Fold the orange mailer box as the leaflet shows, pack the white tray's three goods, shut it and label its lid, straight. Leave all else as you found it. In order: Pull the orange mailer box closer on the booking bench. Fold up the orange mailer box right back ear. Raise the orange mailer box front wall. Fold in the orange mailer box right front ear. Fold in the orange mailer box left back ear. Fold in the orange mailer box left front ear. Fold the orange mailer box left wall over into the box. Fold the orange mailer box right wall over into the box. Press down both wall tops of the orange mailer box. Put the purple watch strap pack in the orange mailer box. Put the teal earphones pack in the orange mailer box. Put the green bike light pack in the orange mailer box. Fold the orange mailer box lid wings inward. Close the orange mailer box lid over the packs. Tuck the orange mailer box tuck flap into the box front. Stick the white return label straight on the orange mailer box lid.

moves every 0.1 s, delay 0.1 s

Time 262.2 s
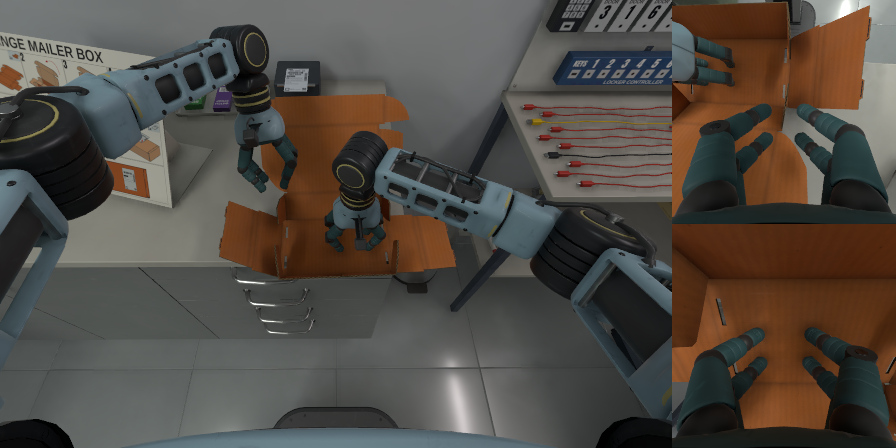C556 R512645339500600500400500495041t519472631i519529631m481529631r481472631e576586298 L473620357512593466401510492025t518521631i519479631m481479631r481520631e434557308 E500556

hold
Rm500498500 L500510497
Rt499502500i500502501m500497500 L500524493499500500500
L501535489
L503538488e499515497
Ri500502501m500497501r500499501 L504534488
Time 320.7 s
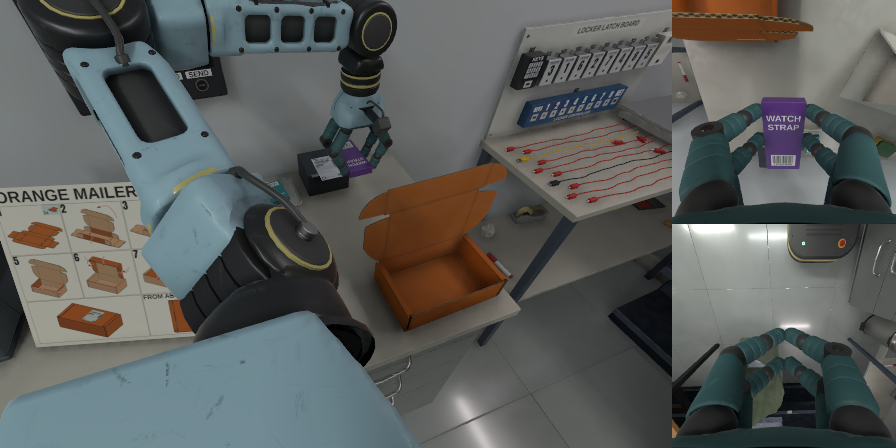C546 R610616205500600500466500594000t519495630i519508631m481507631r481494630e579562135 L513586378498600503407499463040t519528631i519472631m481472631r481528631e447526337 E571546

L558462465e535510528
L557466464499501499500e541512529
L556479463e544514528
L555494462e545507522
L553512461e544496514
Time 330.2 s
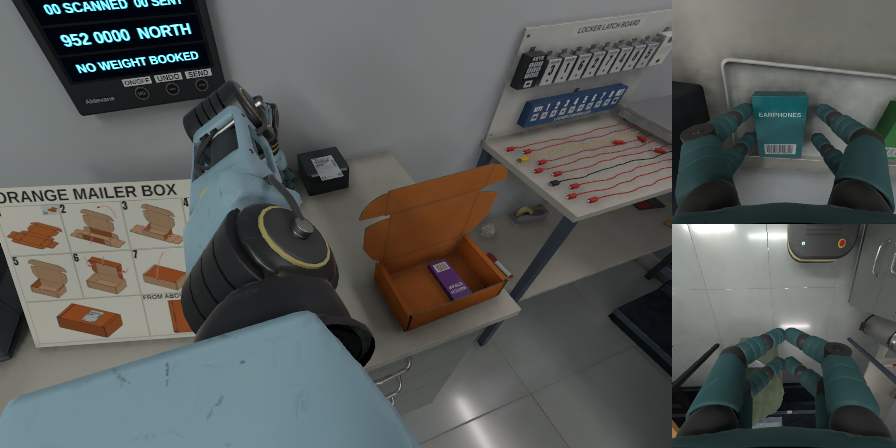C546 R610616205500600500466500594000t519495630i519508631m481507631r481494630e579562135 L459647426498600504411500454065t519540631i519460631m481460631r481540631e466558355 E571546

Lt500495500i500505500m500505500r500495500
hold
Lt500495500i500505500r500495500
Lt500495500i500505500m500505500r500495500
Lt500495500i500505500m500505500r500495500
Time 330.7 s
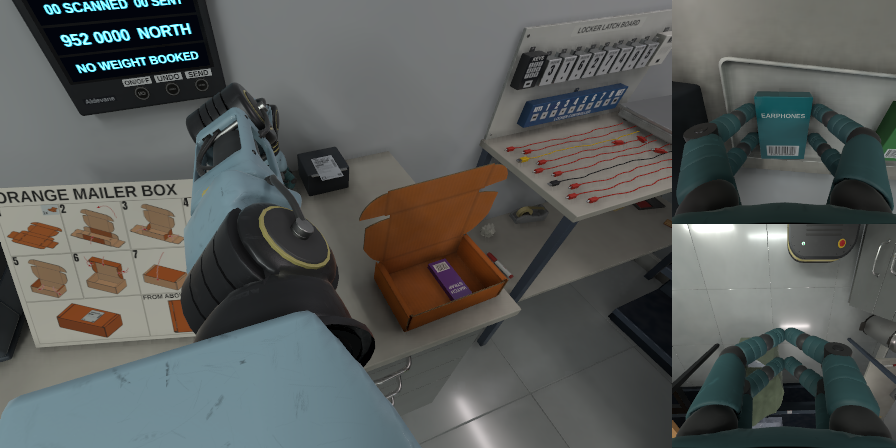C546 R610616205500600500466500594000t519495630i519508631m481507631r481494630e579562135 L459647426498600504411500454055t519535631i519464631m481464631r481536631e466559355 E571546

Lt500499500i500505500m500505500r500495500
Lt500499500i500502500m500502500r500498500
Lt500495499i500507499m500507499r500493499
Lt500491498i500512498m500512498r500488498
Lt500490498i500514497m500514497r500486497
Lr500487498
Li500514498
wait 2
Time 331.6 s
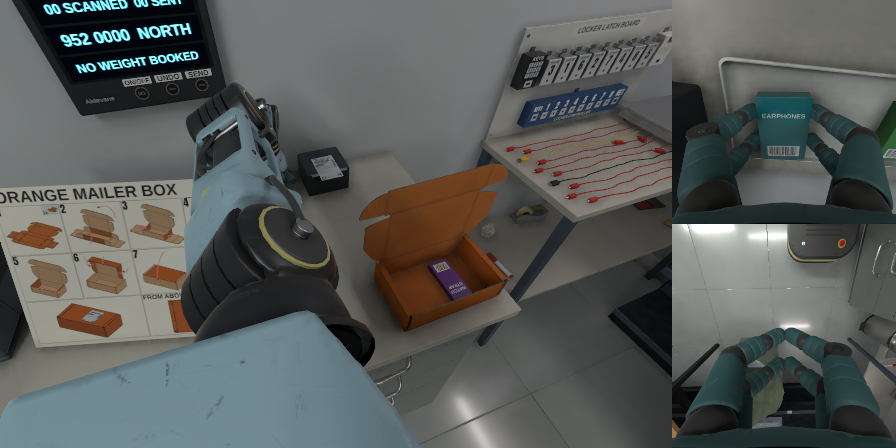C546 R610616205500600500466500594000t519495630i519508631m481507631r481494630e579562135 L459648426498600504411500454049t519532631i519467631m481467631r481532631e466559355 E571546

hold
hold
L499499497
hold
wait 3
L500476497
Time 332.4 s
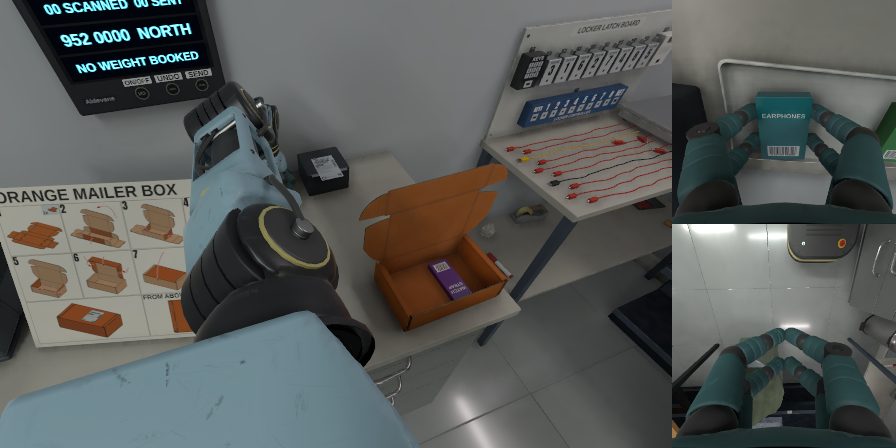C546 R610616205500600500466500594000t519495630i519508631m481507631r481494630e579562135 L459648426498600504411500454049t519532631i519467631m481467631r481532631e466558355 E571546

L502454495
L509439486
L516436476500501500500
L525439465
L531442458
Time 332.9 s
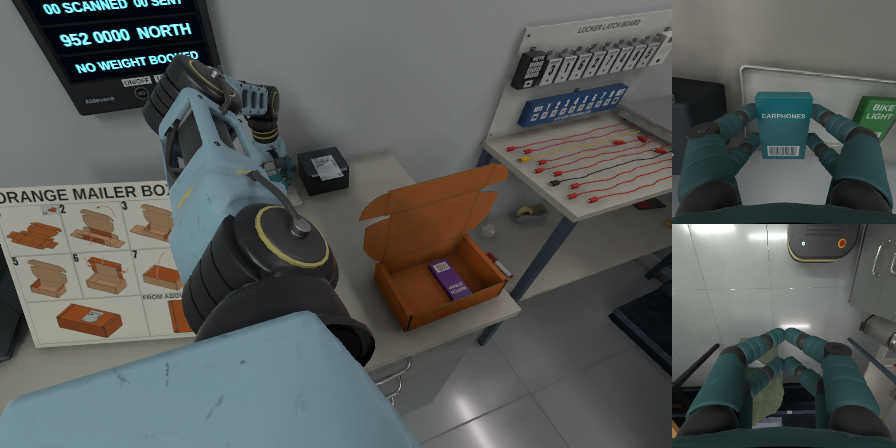C546 R610616205500600500466500594000t519495630i519508631m481507631r481494630e579562135 L462633422498600504411500454049t519532631i519467631m481467631r481532631e456547350 E571546

L534445454500502500500e476454469
L535446452
L535447451
L535448450499501499500
L535449450
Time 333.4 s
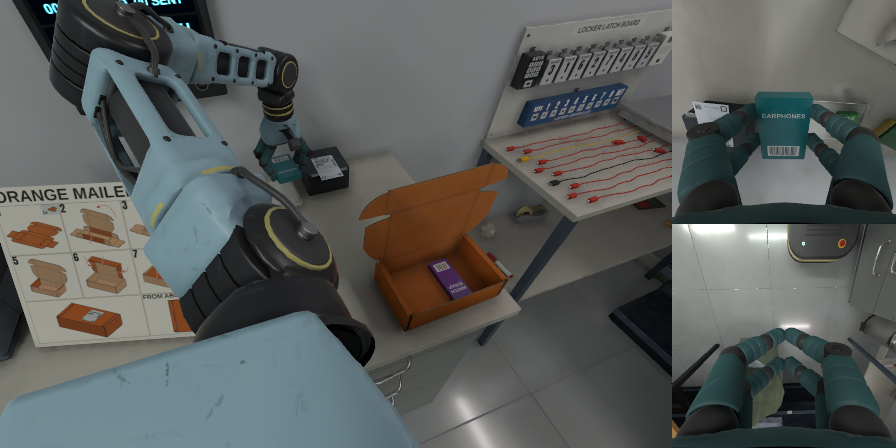C546 R611616205500600500466500594000t519495630i519508631m481507631r481494630e579562135 L474611406497600505410499456049t519532631i519467631m481467631r481532631e446529338 E571546

L535449450498502499500
L535449450
L536451450e489491481
L538457449e486507490
L541464449499501499500e486520500
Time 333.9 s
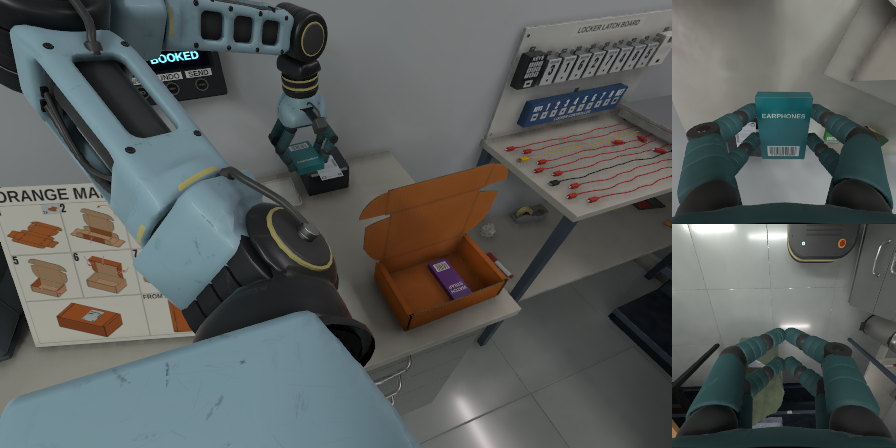C546 R611616205500600500466500594000t519495630i519508631m481507631r481494630e579562135 L488591388497600505409500458049t519532631i519467631m481467631r481532631e442520328 E571546

L546473448e494519508
L551482448499502499500
L555488447
L556491446
L557493445498501499500
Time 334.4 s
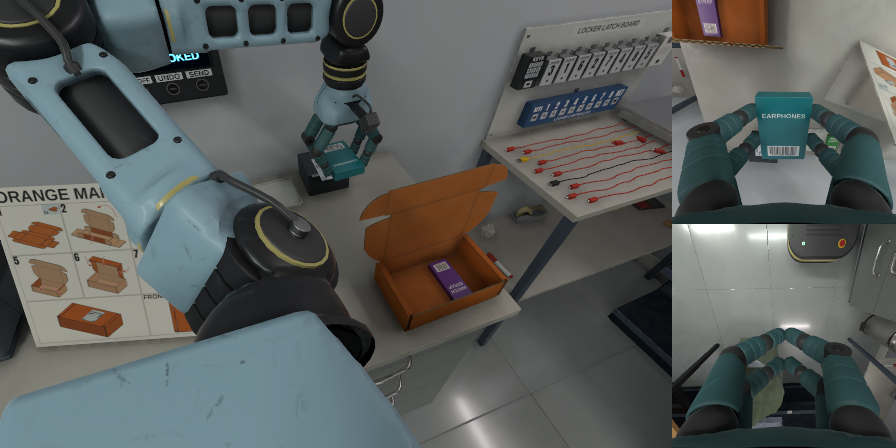C546 R611616205500600500466500594000t519495630i519508631m481507631r481494630e580562135 L507581369498600505409500459049t519532631i519467631m481467631r481532631e440524330 E571546

L556494445498501499500
L554501450498502499500
L550511456
L543528469
L536545480498501499500
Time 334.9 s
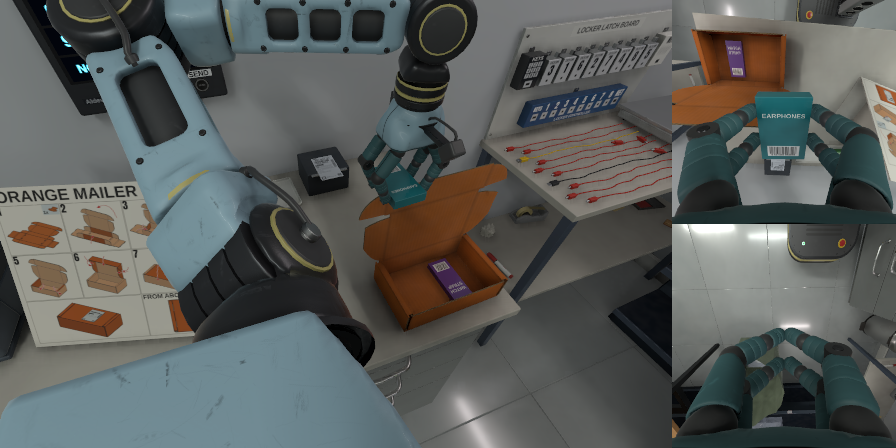C546 R610616205500600500466500594000t519495630i519508631m481507631r481494630e579562135 L528580350497600506408500461049t519532631i519467631m481467631r481532631e453527343 E571546

L530559491498501499500
L527568496
L525573500499502499500
L524575501
L523575500
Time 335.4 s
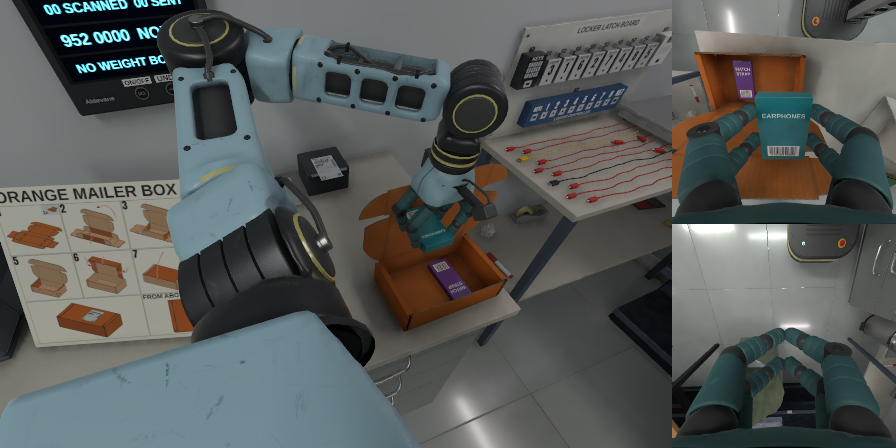C546 R610616205500600500466500594000t519495630i519508631m481507631r481494630e579562135 L541601346497600505407499462049t519532631i519467631m481467631r481532631e466539354 E571546

L520574500
L514571499e514567499
L507568498e509553495
L502564497e506543493
L499559497500501500500
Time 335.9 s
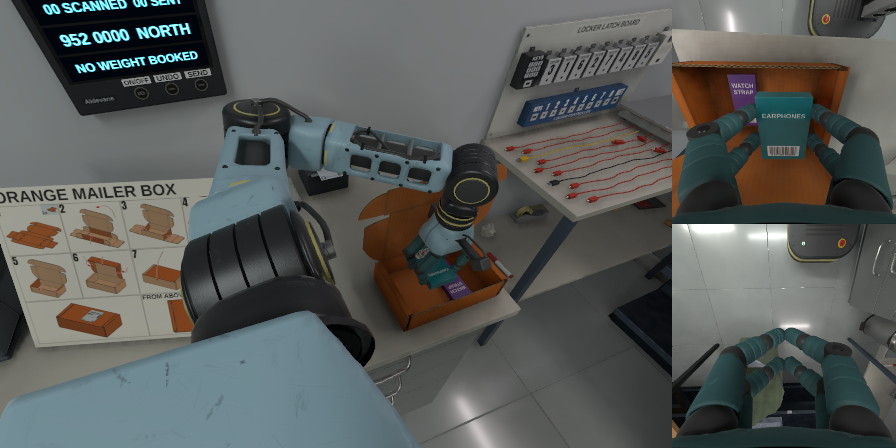C546 R610616205500600500466500594000t519495630i519508631m481507631r481494630e579562135 L548628347498600504407500463049t519532631i519467631m481467631r481532631e474565356 E571546

L498549497
L498538497
L498524497
hold
hold
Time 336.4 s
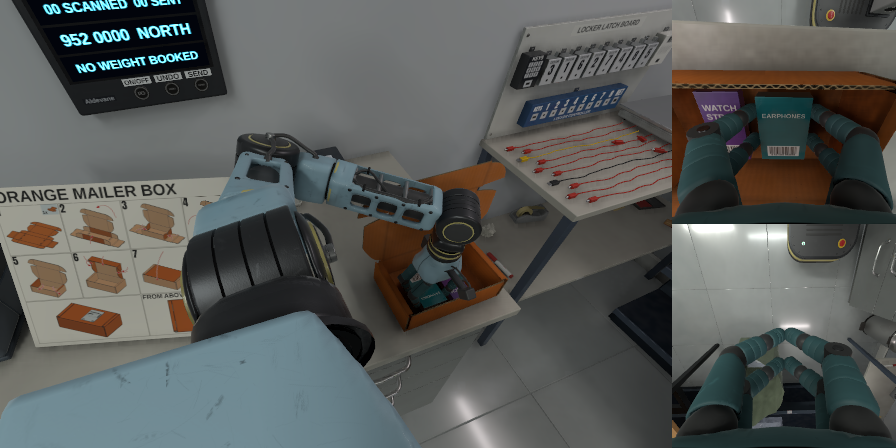C546 R610616205500600500466500594000t519495630i519508631m481507631r481494630e579562135 L548646347498600504407500464049t519532631i519467631m481467631r481532631e475576354 E571546

hold
hold
L499500500
hold
Le504492503
Le506483506
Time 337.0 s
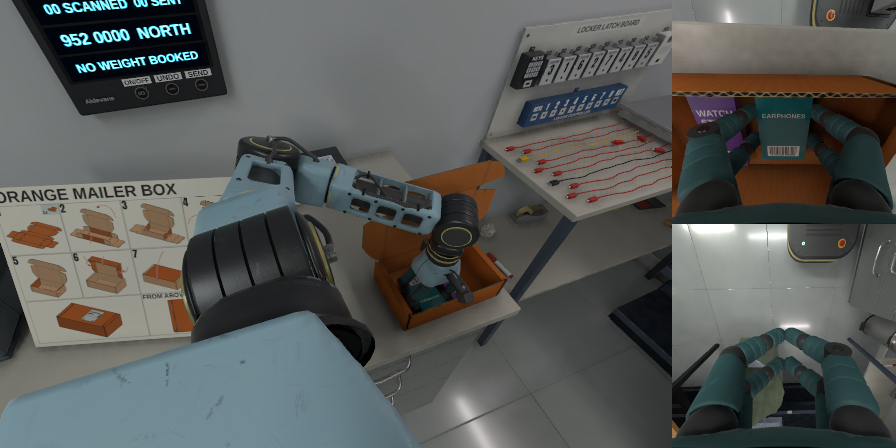C546 R610616205500600500466500594000t519495630i519508631m481507631r481494630e579562135 L548648346498600504407500464049t519532631i519467631m481467631r481532631e475576354 E571546

Le508477508
Le509478507
Le508480506
Le507482505
Ri500497498 Le507484504
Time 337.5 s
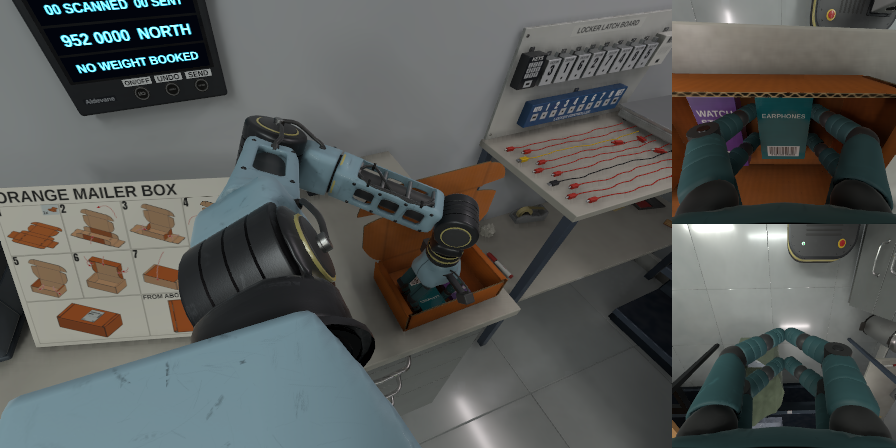C546 R610616205500600500466500594000t519495630i519508631m481507631r481494630e579562135 L548648346498600504407500464049t519532631i519467631m481467631r481532631e478569356 E571546

Le507487503
Le506487503
Rt500501500
Le506487503
hold
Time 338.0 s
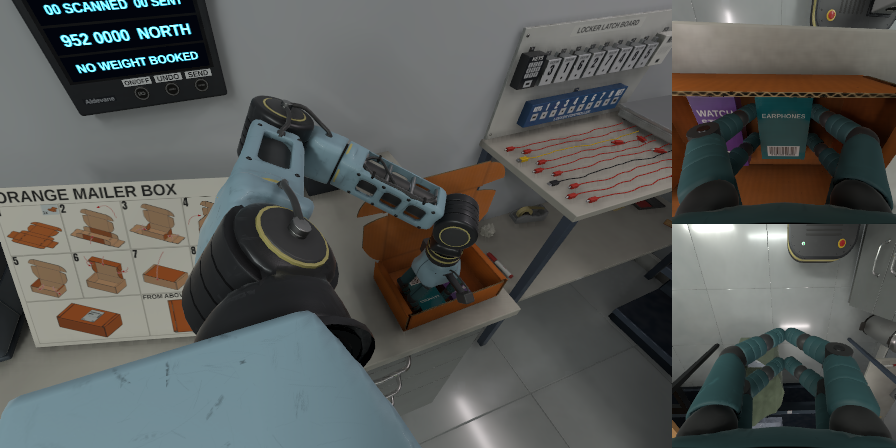C546 R610616205500600500466500594000t519495630i519508630m481507631r481494630e579562135 L548648346498600504407500464049t519532631i519467631m481467631r481532631e480563358 E571546

Le508486503
Ri500496499 Le508488502
Le509486502
Re501498501 Le509485501
Re500503500 Le511484502
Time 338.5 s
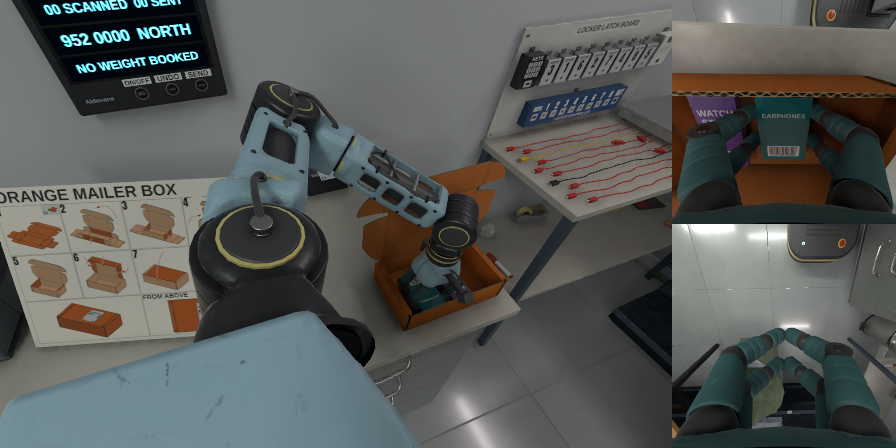C546 R610616205500600500466500594000t519494630i519508631m481507631r481494630e579562135 L548648346498600504407500464049t519532631i519467631m481467631r481532631e482559358 E571546

Rt500502499e500504500 Le513480501
Le513480500
hold
hold
hold
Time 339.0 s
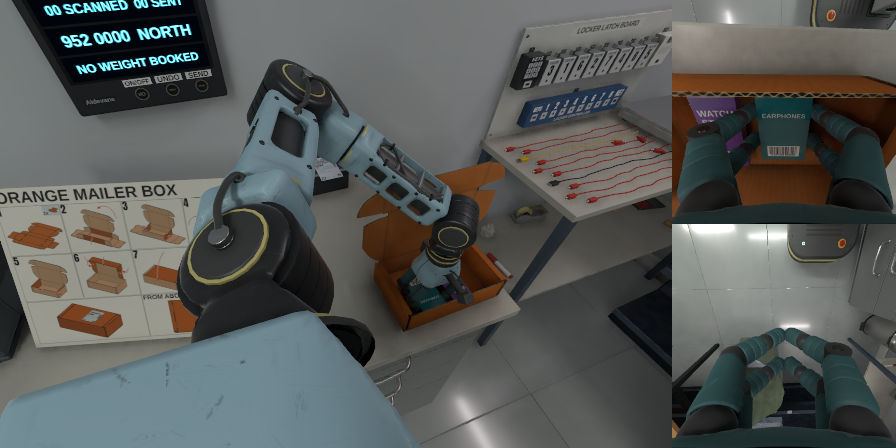C546 R610616205500600500466500594000t519495630i519508631m481507631r481494630e579563135 L548648346498600504407500464049t519532631i519467631m481467631r481532631e486552359 E571546

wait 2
Lt500494499i500511498m500511498r500490498
Lt500498500i500504500m500504500r500496500
Lt500501500i500499500m500499500r500501500
Lt500503500i500497500m500497500r500503500
Lt500503500i500497500m500497500r500503500
hold
L499497500i500499500m500499500
L499482499r500501500
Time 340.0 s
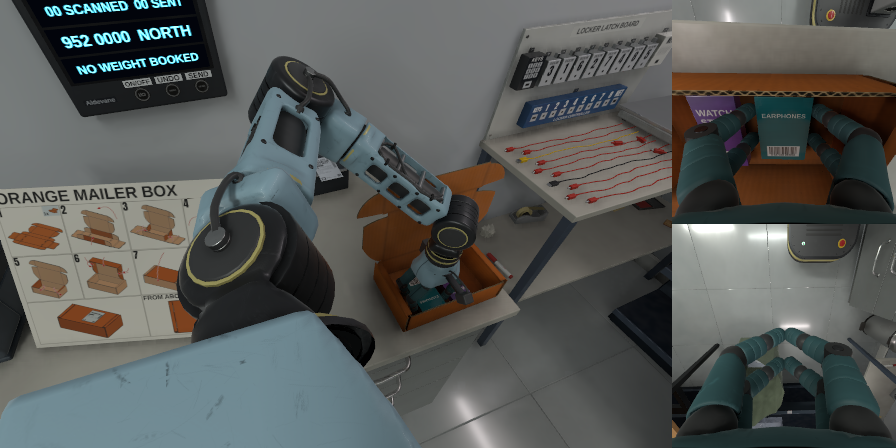C546 R610616205500600500466500594000t519495630i519508631m481507631r481494630e579563135 L548648346498600504407500464056t519536631i519464631m481463631r481536631e486552359 E571546

L499463499e477506500
Rr500502499 L498444499e469508499
L496432499e467509496
L488427498
L481427497
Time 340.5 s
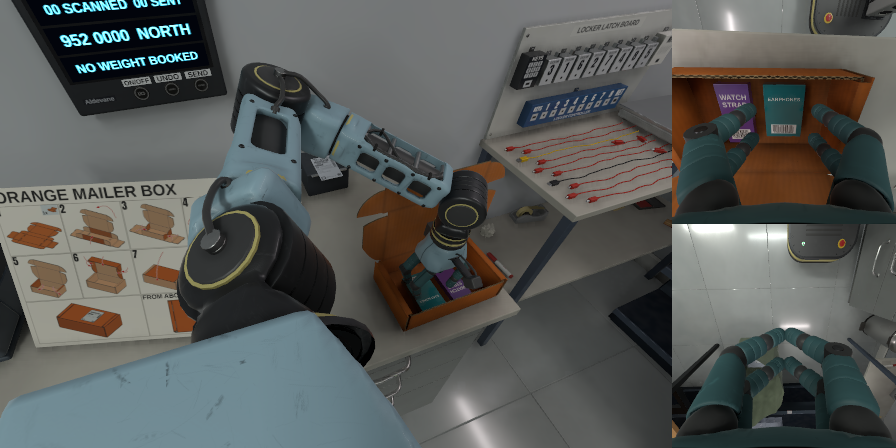C546 R610616205500600500466500594000t519495630i519508631m481507631r481494630e579563135 L548634346499600504407500464057t519536631i519463631m481463631r481536631e478553358 E571546

L473428496500499501500
L469428496t500501500i500499500m500499500r500501500
L467429496
Rr500503499 L466429496
L465432497r500501500
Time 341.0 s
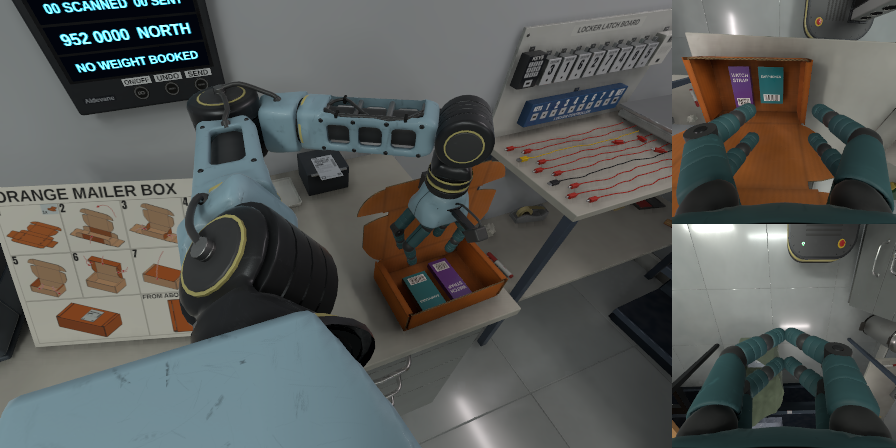C546 R610616205500600500466500594000t519495630i519508631m481507630r481493630e579563135 L539605345499600504407501463058t519537631i519463631m481463631r481537631e465558355 E571546

L463436500500499501500e486499494
L459449508e476492490
L455463517e465487484
L449478528501499502500e457490477
Rt500501499 L443488537e451491469
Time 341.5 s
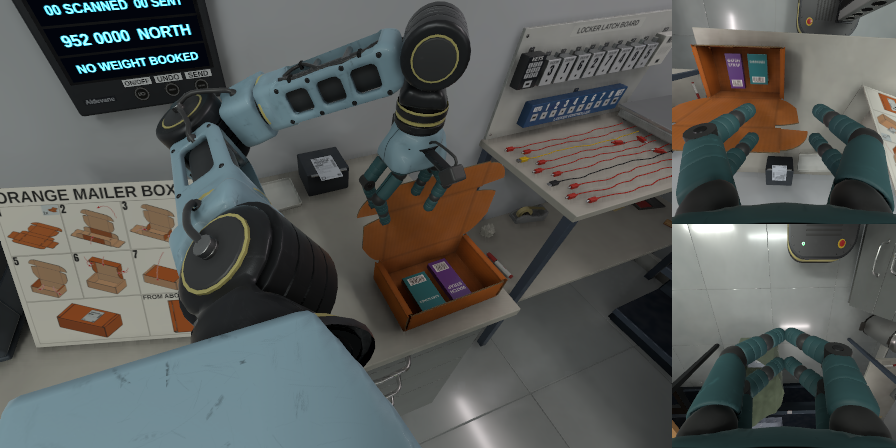C546 R610616205499600500466500594000t519495630i519508631m481507630r481494630e579563135 L525583347499600504407501462058t519537631i519463631m481462631r481537631e456559351 E571546

L439496543e449492463
L437499546e451485459
Re501499501 L436501547501499501500e457477457
L436500547e463469457
L436500548e471468461
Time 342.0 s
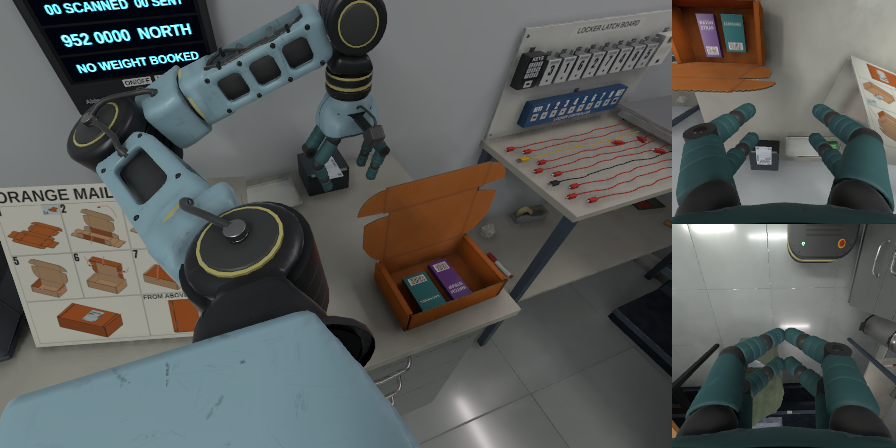C546 R610616205500600500466500594000t519494630i519508631m481507630r481494630e579563135 L503581363499600504408500462058t519537631i519463631m481462631r481537631e438555337 E571546

L436500548502499501500e480474469
L436502547e487485478
L436506546e491495485
L437515543502499501500
Rt500502500 L438524539
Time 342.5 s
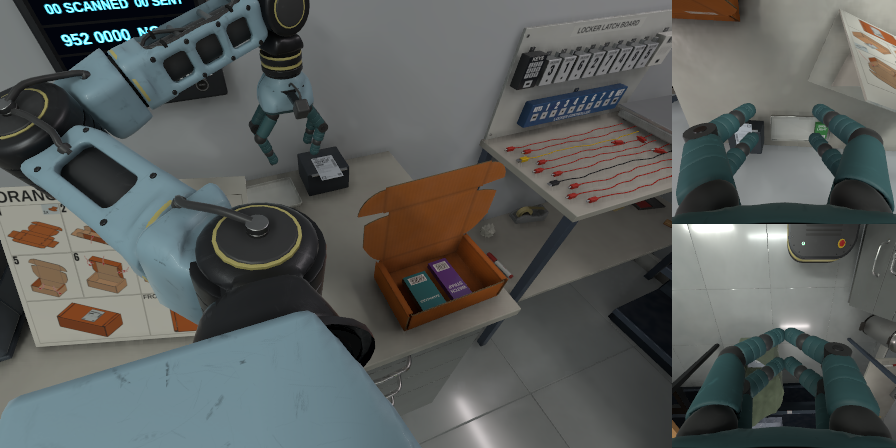C546 R611616205500600500466500594000t519494630i519507631m481507630r481494630e579562135 L480582381499600504408500461058t519537631i519463631m481462631r481537631e429547326 E571546

L439533535
L440538533
L440541532
Rt500502499 L440542531502499502500
L441542531
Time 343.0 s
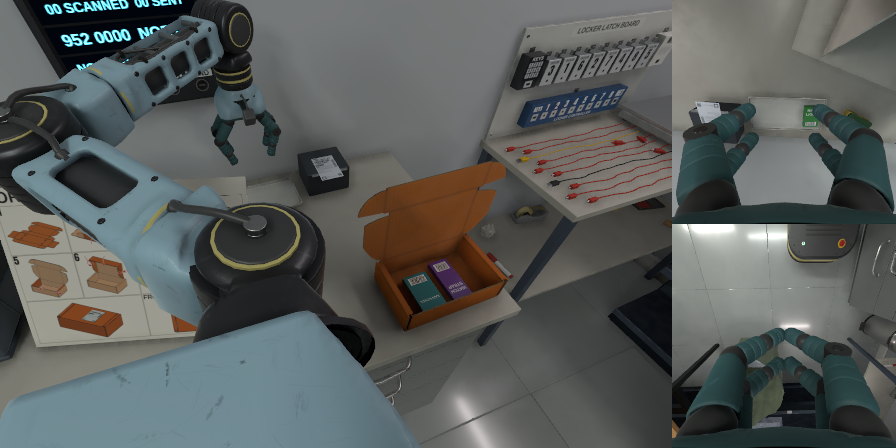C546 R611616205500600500466500594000t519494630i519508631m481507630r481494630e579562135 L457594396499600505408501460058t519537631i519463631m481462631r481537631e428549323 E571546

L441543531
L441543531
L441542531
L453533524
L470520515
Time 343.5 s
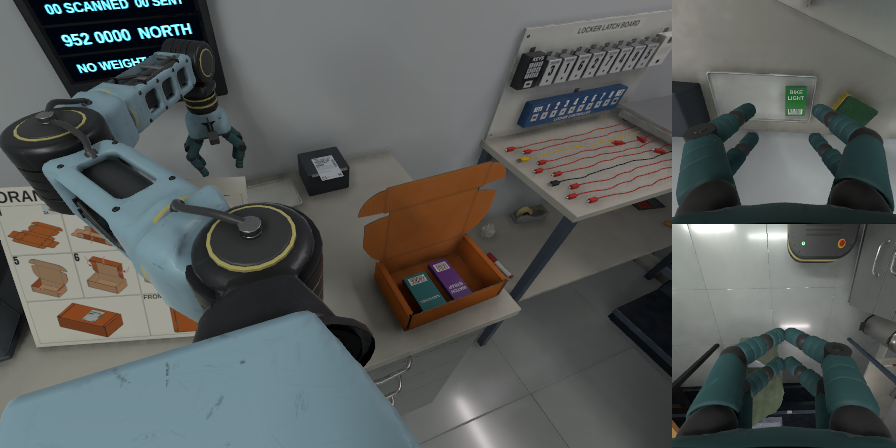C546 R611616205500600500466500594000t519495630i519508631m481507630r481494630e579562135 L435610408498600505409501460058t519537631i519463631m481462631r481537631e431554329 E571546

hold
hold
L498499499501499501500
hold
hold
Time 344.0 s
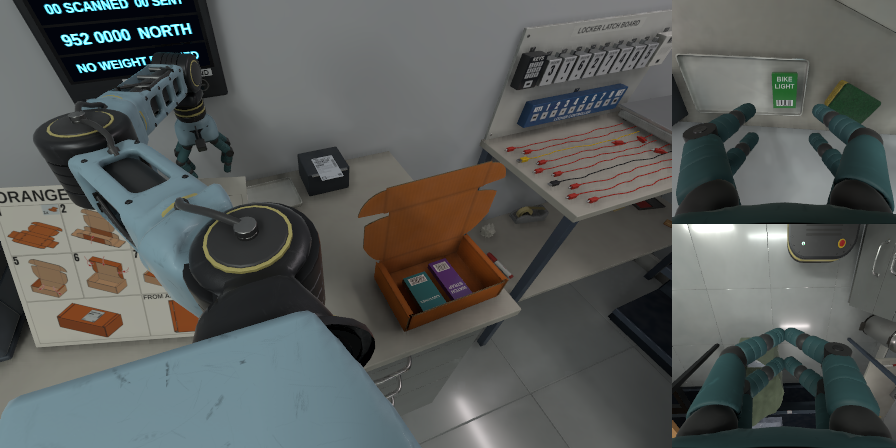C546 R611616205500600500466500594000t519495630i519508631m481507630r481494630e579562135 L427616412497600506409500459058t519537631i519463631m481462631r481537631e434556332 E571546

hold
Le500495501
Re500498500 Le502485502
Le503476503
Le506469505
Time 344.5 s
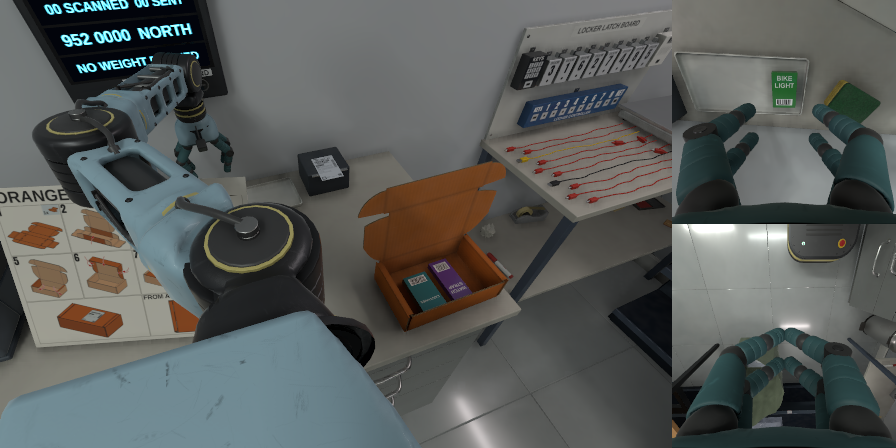C546 R611616205500600500466500594000t519495630i519508631m481507630r481494630e580562135 L427616412497600506409500459058t519537631i519463631m481462631r481537631e434554332 E571546

Le508469506
Rt500501499 Le511468506
Le513471509
L499499499e514475508
Le510484506
